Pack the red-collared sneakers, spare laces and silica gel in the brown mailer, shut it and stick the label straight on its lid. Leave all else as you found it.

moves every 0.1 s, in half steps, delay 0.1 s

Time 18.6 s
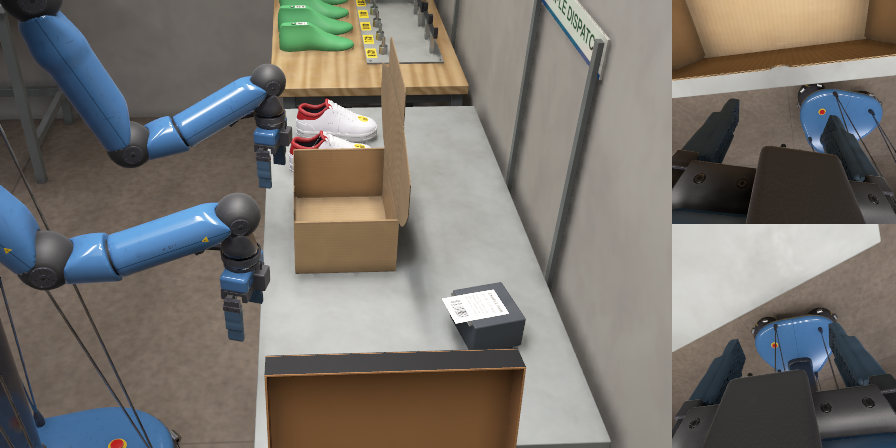C536 R459749516500600500475500403094e382702500 L465744633500600500475500403094e393709606

hold
R490494488499502496500 L499500504501494496500
R474486470496506489500 L496500509502486490500
R458476448492508480500 L493498513505482487500
R443466431489510473500 L493496513505482487500
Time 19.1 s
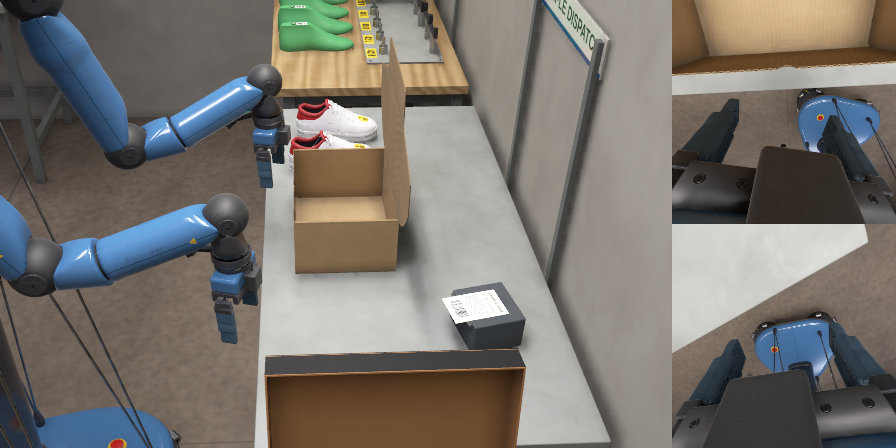C536 R456747512506600498472500404094e377704499 L465744634505600501482502402094e391709606

R433462420488512471500 L494498509502488492500
R432462416486514470500
R434462416486514468500
R436460417486514468500
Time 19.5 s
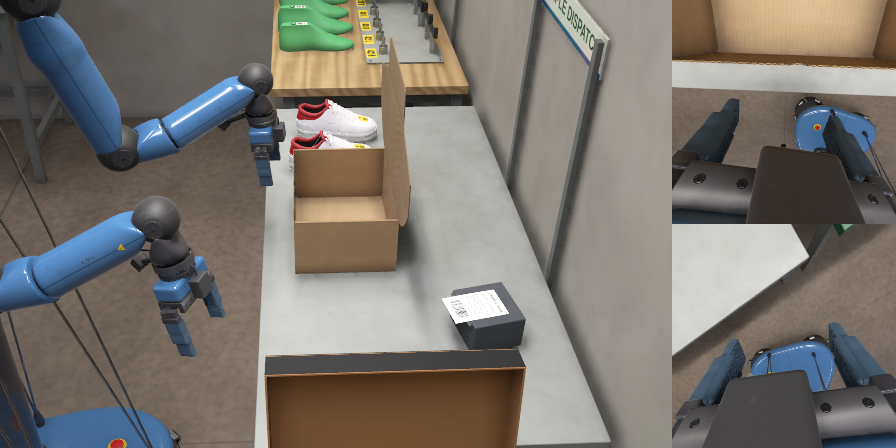C536 R442738494528595487463498407094e355712494 L464743636509599503489504401094e388710605

R436460419486514470500
R437460421486514470500
R445466433489512475500
R458474450492508482500
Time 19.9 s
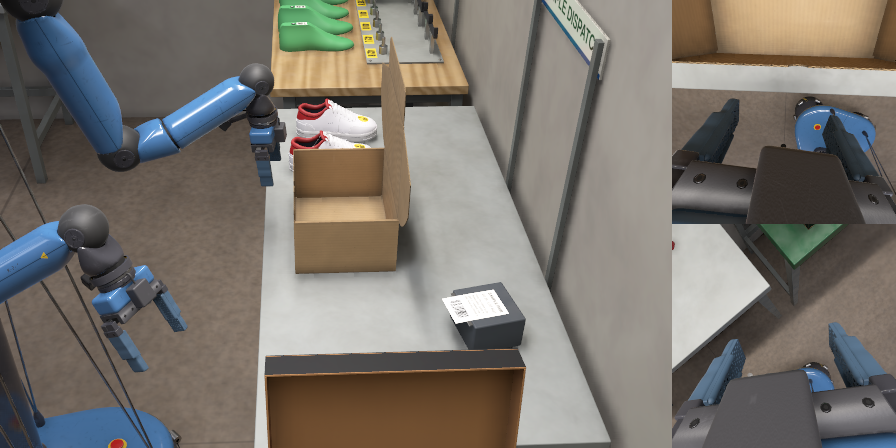C536 R428730477546585475453499411094e331714491 L464744636509600503489504401094e388710605

R477486473494506489500
R494496491
R500500498
hold
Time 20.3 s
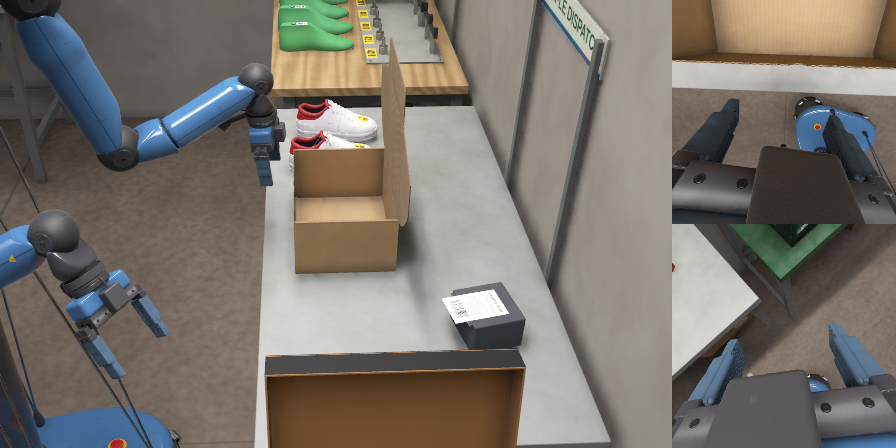C536 R423727472551581471450500413094e321713492 L464744636509600503489504401094e388710605

hold
B502503502
B507510507
L502500502 B513520514
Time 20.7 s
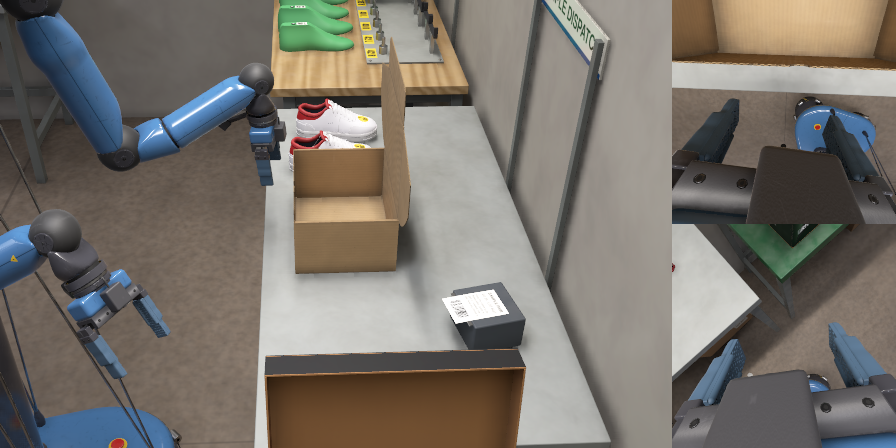C536 R424727472551581471451500413094e321713492 L464743637509599504489505401094e388710606

L507504508500500500500 B520529520
L508508510 B526538526
B530545531
B533550535
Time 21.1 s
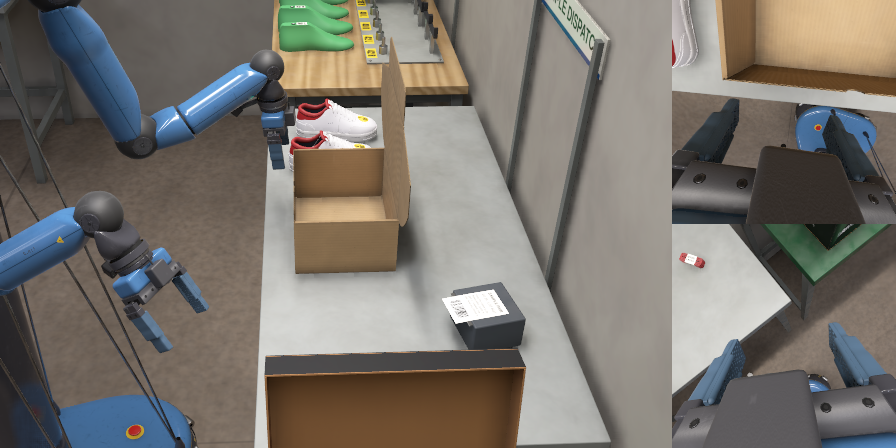C536 R442727490553581475457500410094e335713501 L470743657509599505496505400094e395710618

B534552536
B534552537
B534552537
R498498500 B532549535
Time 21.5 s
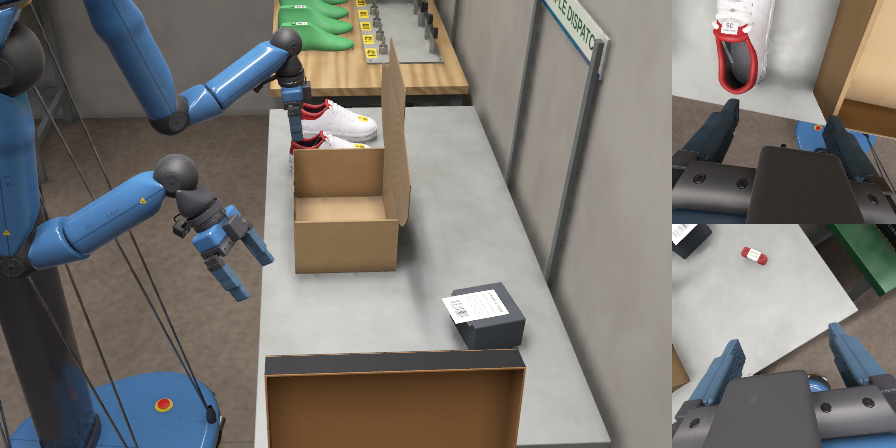C536 R468727523555581481467500406094e360713521 L477744691509599505507505400094e407710644

B529545531
B526539527
B521531522
B515522516
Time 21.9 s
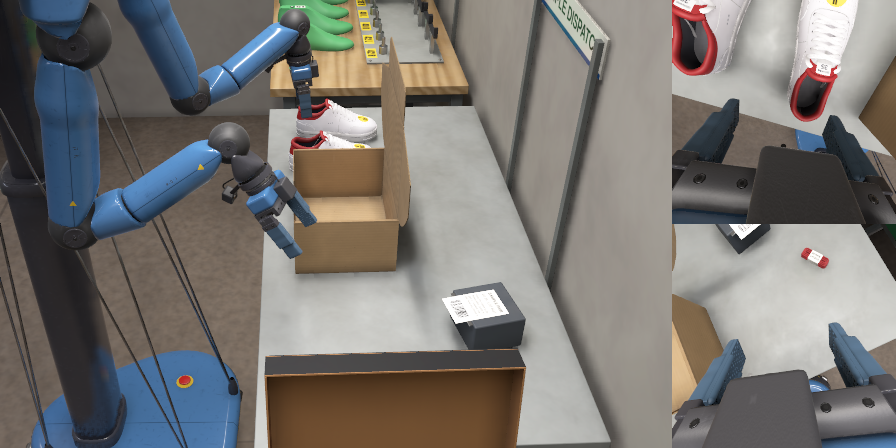C536 R487727552557581486476500403094e381713541 L481744721508600506517504401094e415710668

B508512509
hold
hold
hold
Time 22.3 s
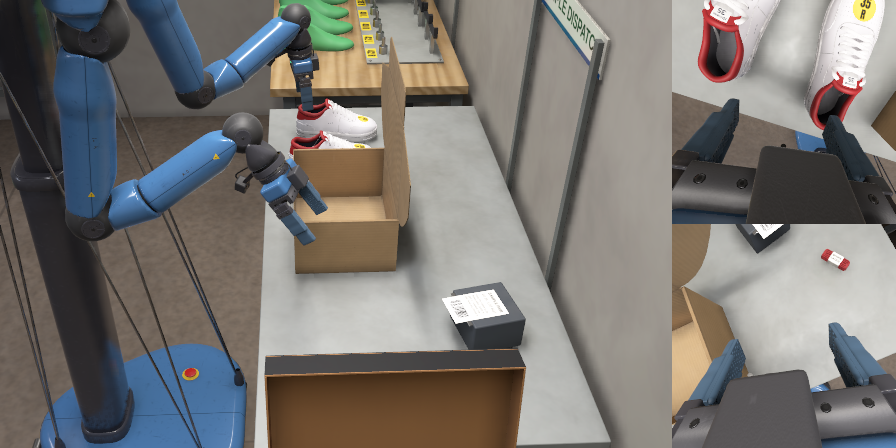C536 R491727559557581487478500402094e387713547 L480744728508600506519504402094e417710675

hold
hold
hold
hold
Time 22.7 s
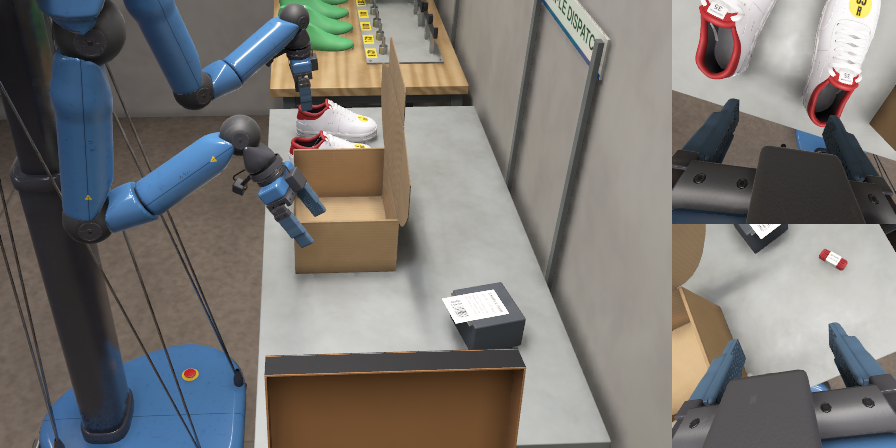C536 R490727558557581487478500402094e386713547 L480744727508599506519505402094e417710675

hold
hold
hold
L513506476497500503500
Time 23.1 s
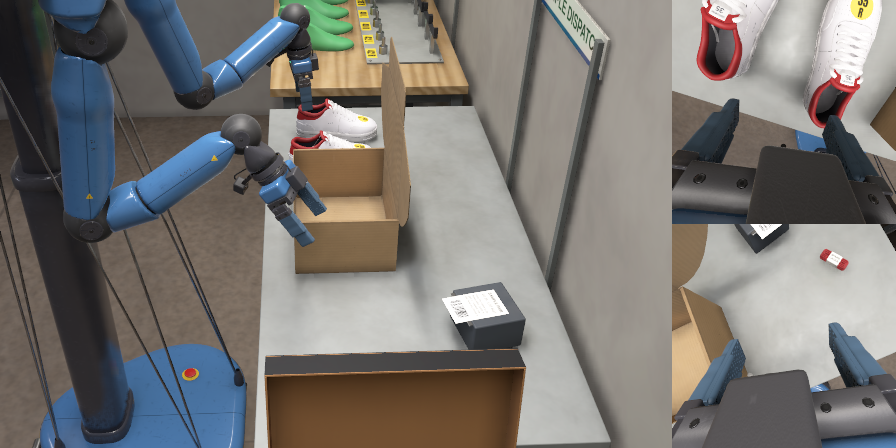C536 R491727558557581487478500402094e387713547 L480743727508599506519505402094e417710675

L530516455495500505500
L540528439494500507500
L543538432494500509500
L535538440494498509500
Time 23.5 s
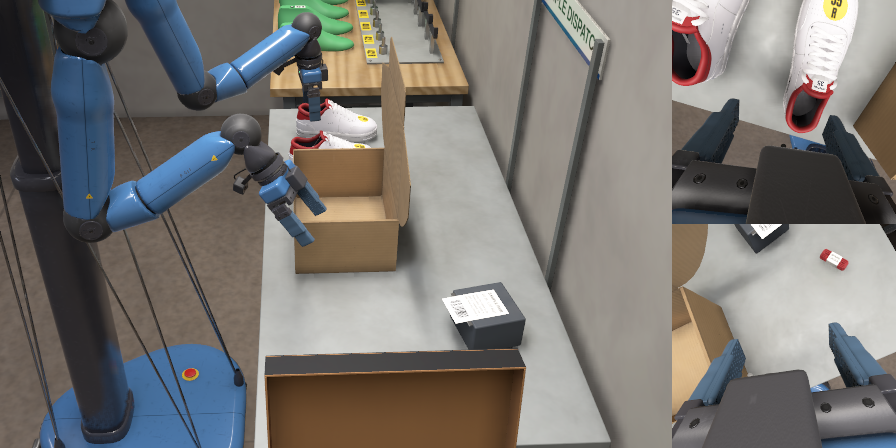C536 R491727558557581487478500402094e387713547 L487748716503600503519502402094e419710674

L523528458495498505500
L512514480
L503504495
hold
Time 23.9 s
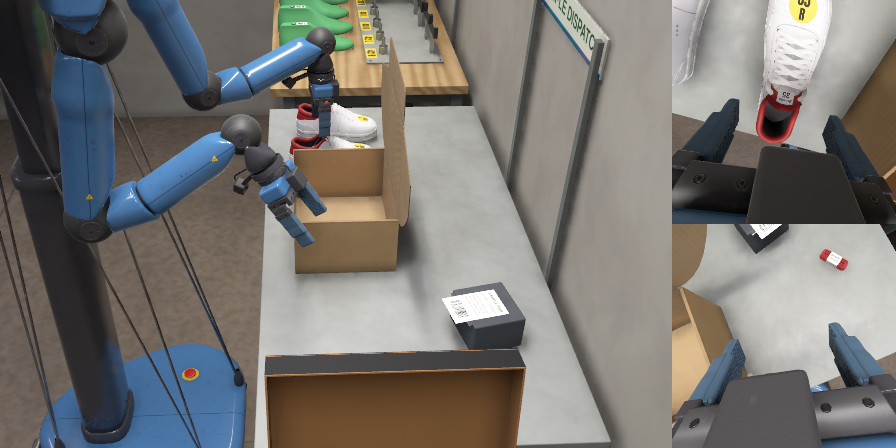C536 R491727558557581487478500402094e387713547 L492753709500600500519500402094e422710672

hold
hold
hold
L502524502500504500500
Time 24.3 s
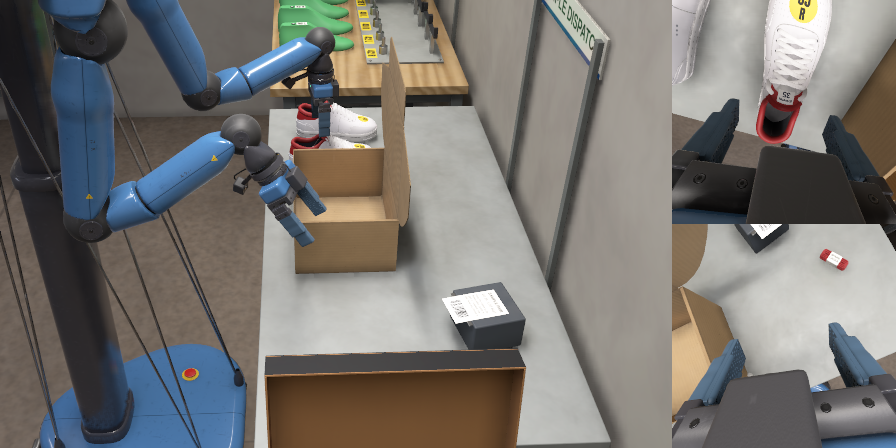C536 R491727558557581487478500402094e387713547 L491754709500600500519500402094e422710672

L503548505500506500500
L503564505500506500500
L503570503
L502560500
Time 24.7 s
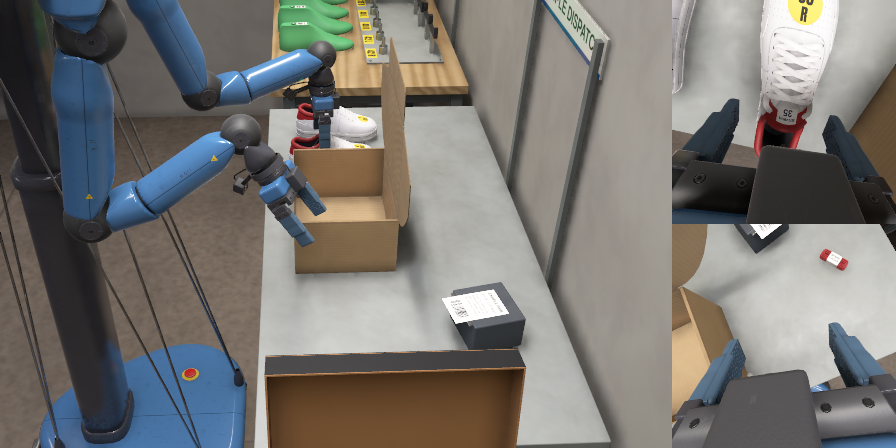C536 R491727558557581487478500402094e387713547 L492765709500600500516500401094e422710672

L500544500
L500536500
L500530500
L500516500
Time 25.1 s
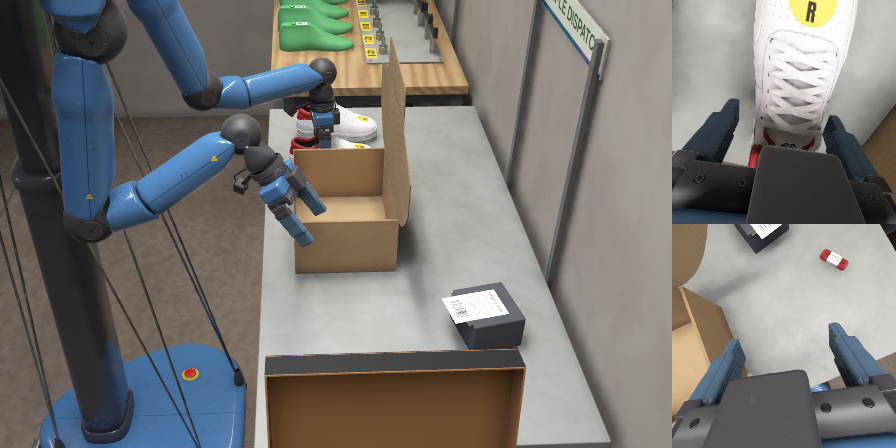C536 R491727558557581487478500402094e387713547 L492775709500600500516500401094e422710672

hold
hold
L498498500500502500460
L498500500500502500460
L500500500500500500460
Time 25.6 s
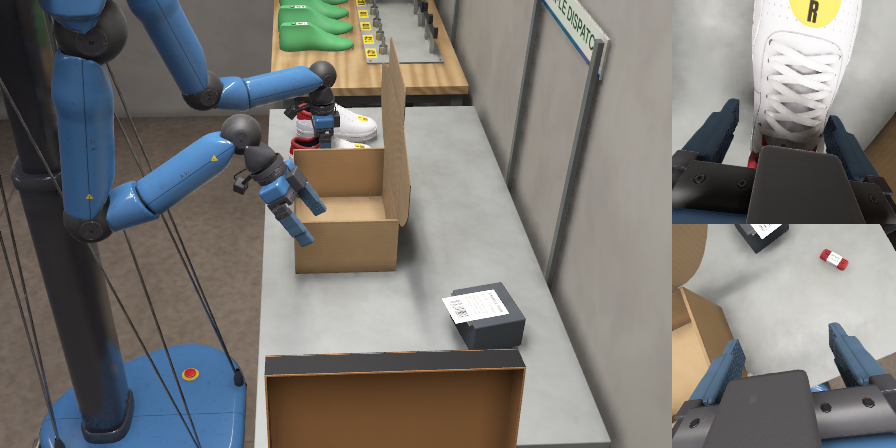C536 R491727558557581487478500402094e387713547 L492776710500600500515500401094e422710672

hold
hold
L500500500500500500466
hold
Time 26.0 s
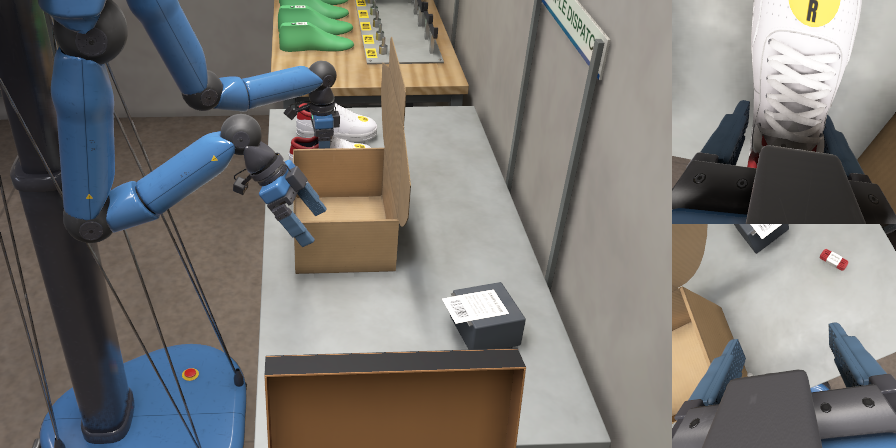C536 R491727558557581487478500402094e387713547 L492776709500600500515500401067e422710672

hold
hold
hold
hold
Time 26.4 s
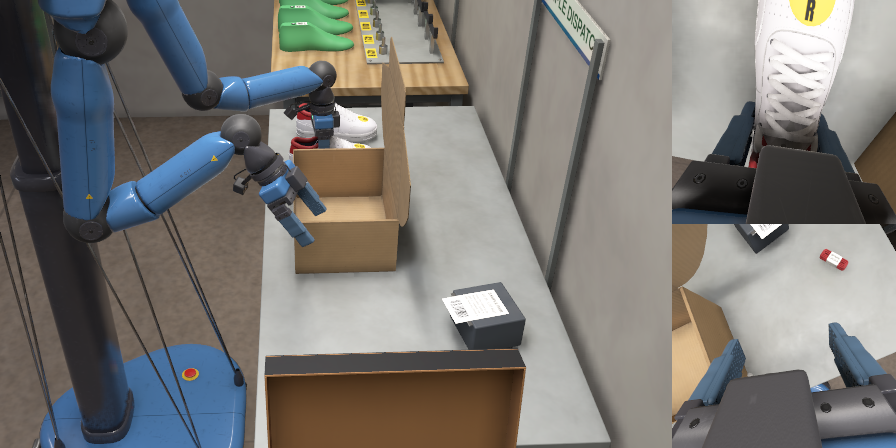C536 R491727558557581487478500402094e387713547 L492776710500600500515500401059e422710672

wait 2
L500470500
L500440498
L501418496502504498500
L496406489503510495500
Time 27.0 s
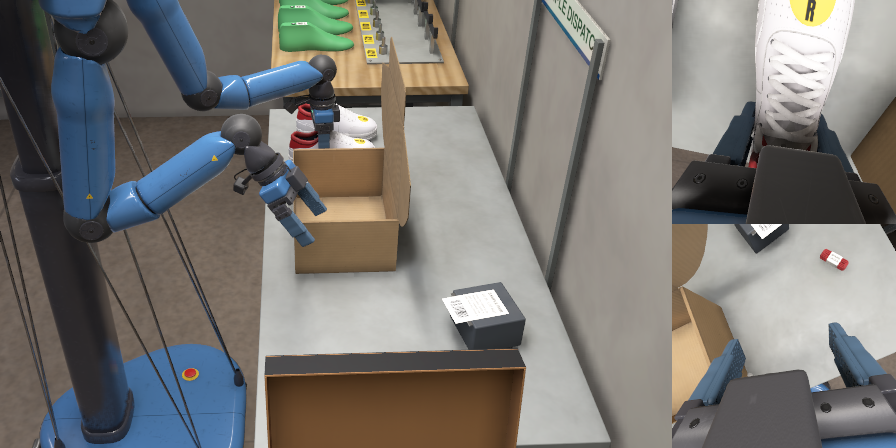C536 R491727558557581487478500402094e387713547 L492772710500600500515500401059e422710672

L491398474507520487500
L486398458510532482500
L487402444512542480500
L493408435514548481500
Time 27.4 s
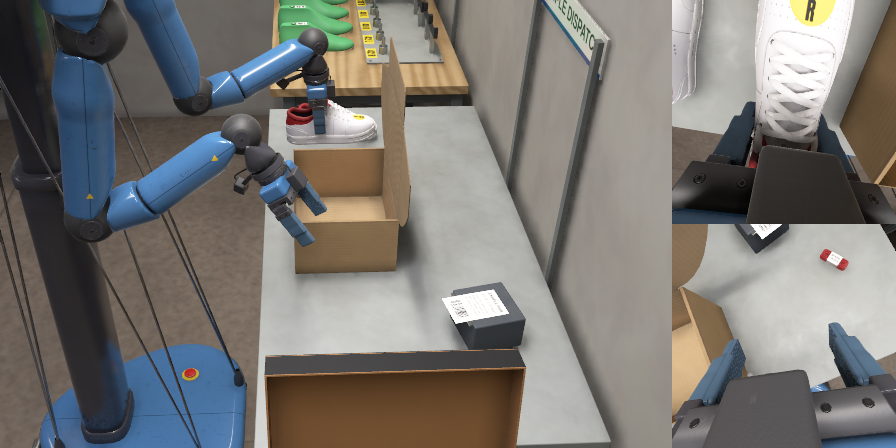C536 R491727558557581487478500402094e387713547 L491749704509600505500505400059e416712668

L505426427514554484500
L519446422511558488500
L532466419509558494500
L539482414509558498500
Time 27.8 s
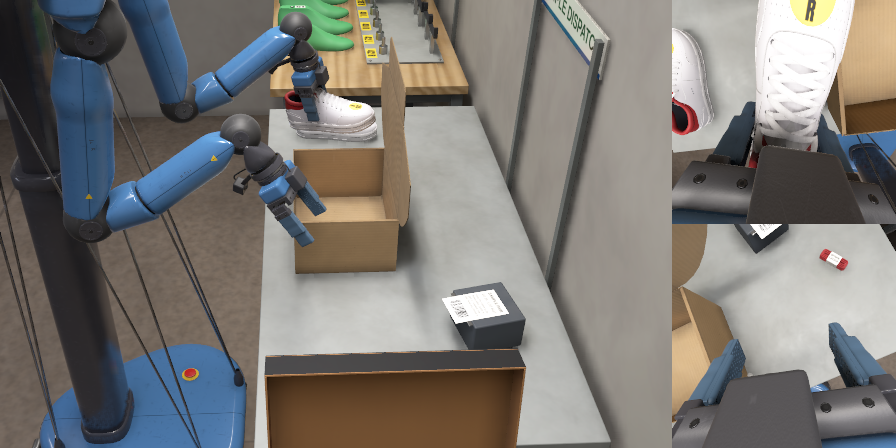C536 R491727558557581487478500402094e387713547 L491733688523597508462516409059e410713663

L545494414508558500500
L549502414507558504500
L551508415507558506500
L553512415506558509500
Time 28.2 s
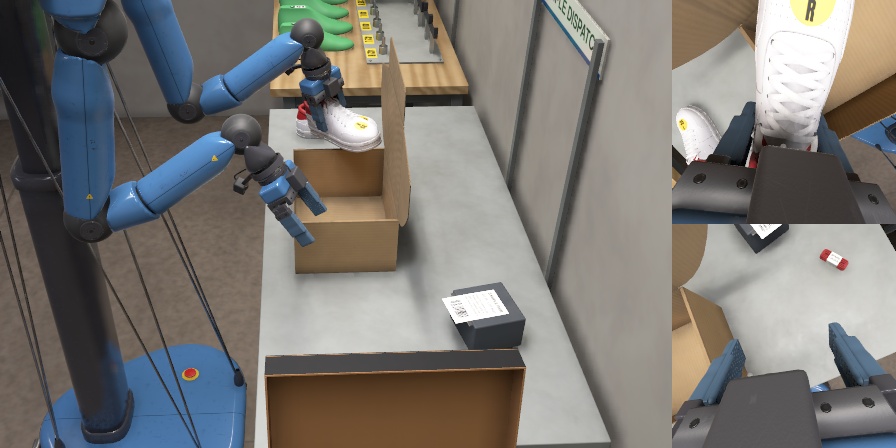C536 R491727558557581487478500402094e387713547 L501731670525597504427521435059e416712661

L556516418505556513500
L557518424505552515500
L545516440503542513500
L532510456502530509500
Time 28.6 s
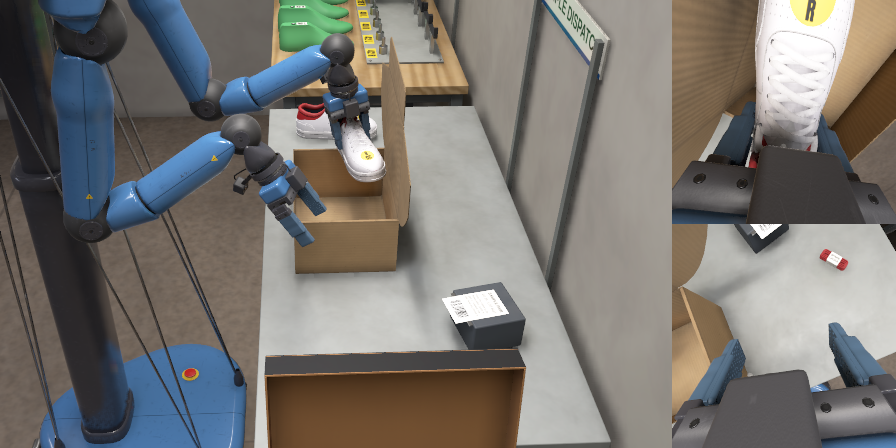C536 R491727558557581487478500402094e387713547 L513735652515599500405515473059e430708657

L517504477501516504500
L505498495500506502500
hold
hold
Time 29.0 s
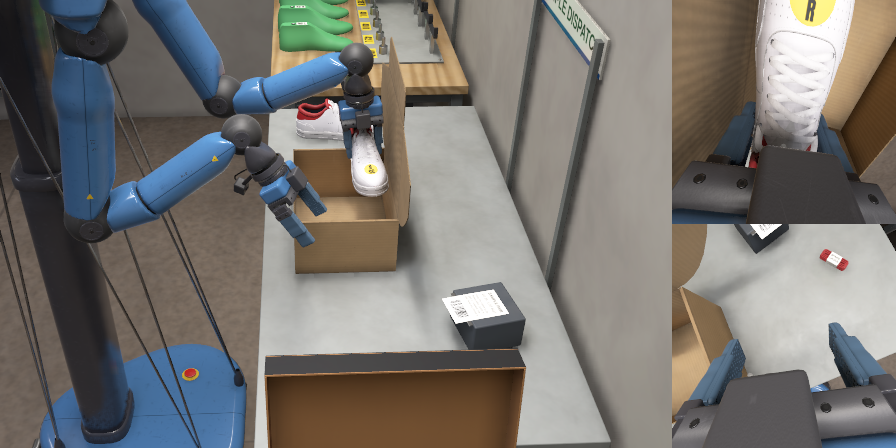C536 R491727558557581487478500402094e387713547 L518737646510600500401510488059e437705654

L498498500
hold
L498514500500496502500
L496544499500490508500
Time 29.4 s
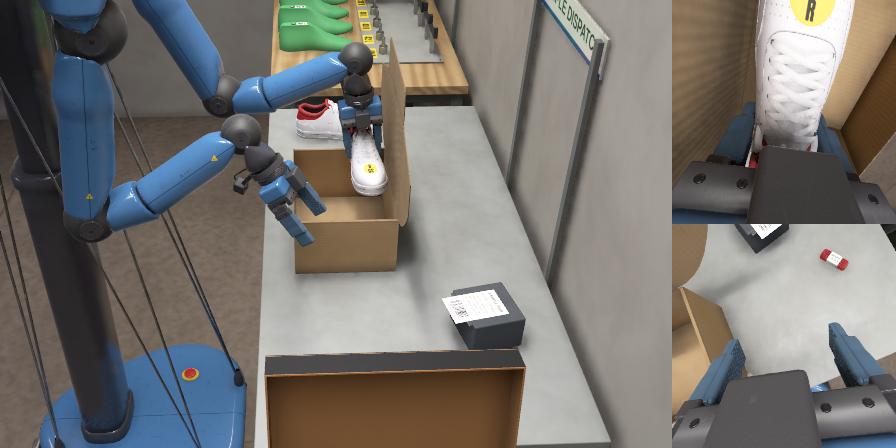C536 R491727558557581487478500402094e387713547 L517737646510599499401510488059e436705654

L494570501499488514500
L494584501499488512500
L496590501500492508500
L498590500
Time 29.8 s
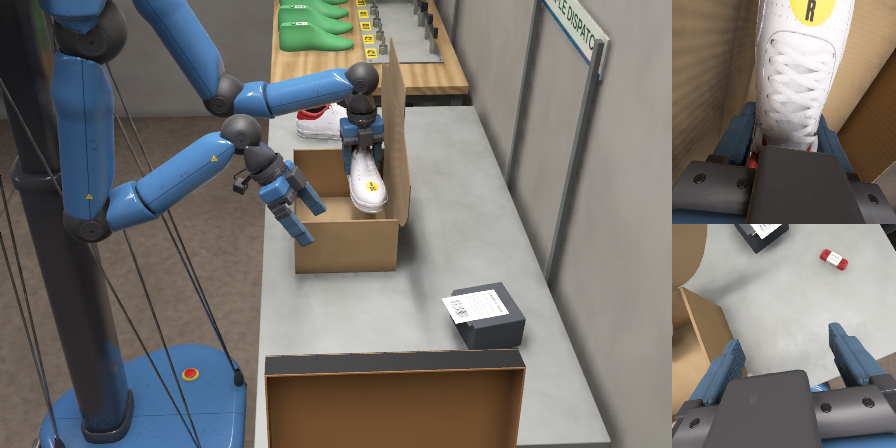C536 R491727558557581487478500402094e387713547 L517751646502600500402502480059e437705654

L500578500
L498564500
L498550500
L500538500
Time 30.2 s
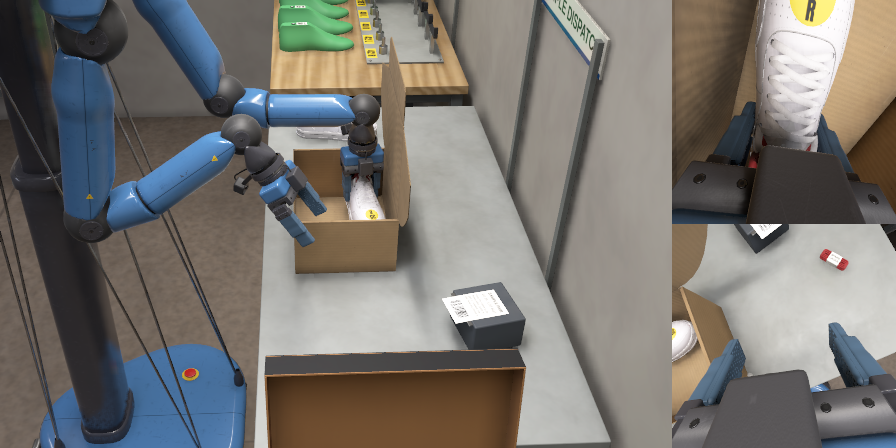C536 R491727558557581487478500402094e387713547 L516769646500600500402500479059e437705654

L500524500500500500513
L500510500
hold
hold
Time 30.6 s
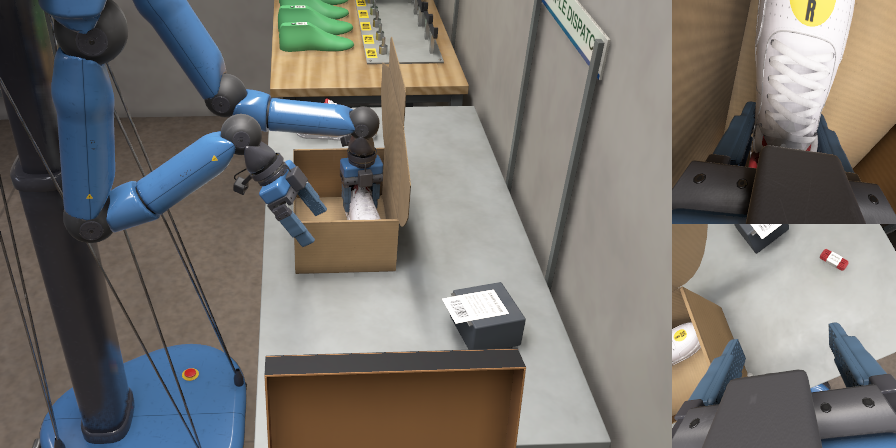C536 R491727558557581487478500402094e387713547 L516776646500600500402500479059e438704654

hold
L498500500
hold
hold
L500468500
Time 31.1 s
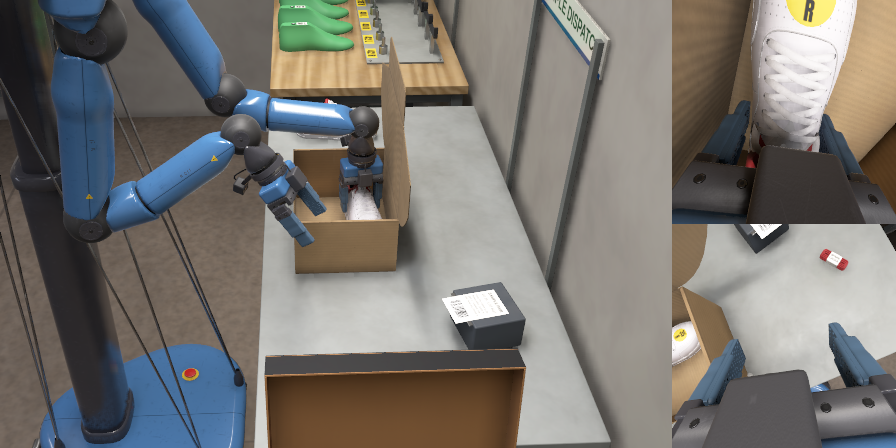C536 R491727558557581487478500402094e387713547 L516776646500600500402500479072e438704654

L500432500
L500400500
L499384506500498500500
L495390525500490498500
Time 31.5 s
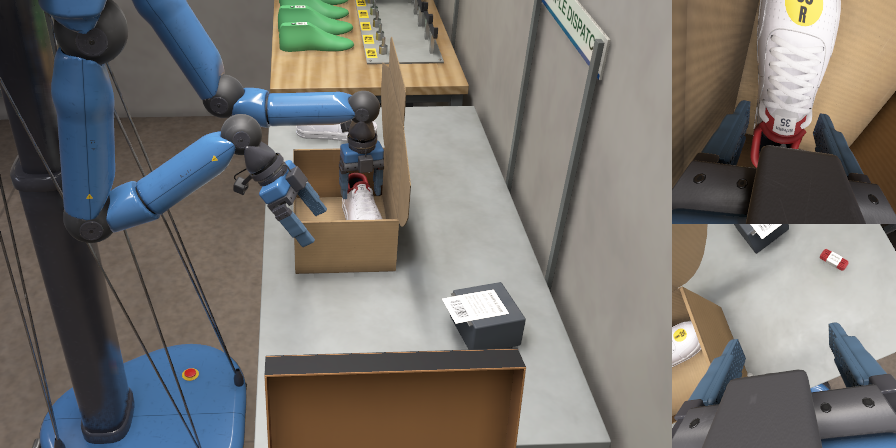C536 R491727558557581487478500402094e387713547 L516762646500600500402500479072e437705654

L489410553499482496500
L482440586500470492500
L476466613500460490522
L475484628499456494500
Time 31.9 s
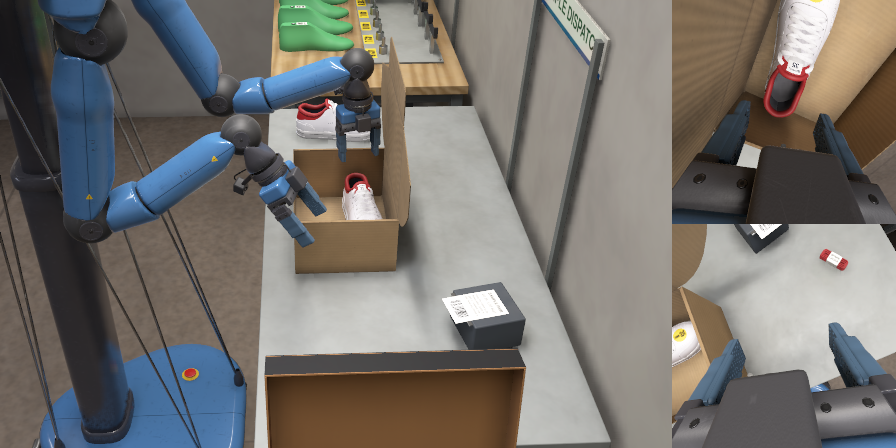C536 R491727558557581487478500402094e387713547 L514743657505600500406504465072e434706658

L474496630498456498500
L477504628500456500500
L477510626499456504500
L479514626499456506500
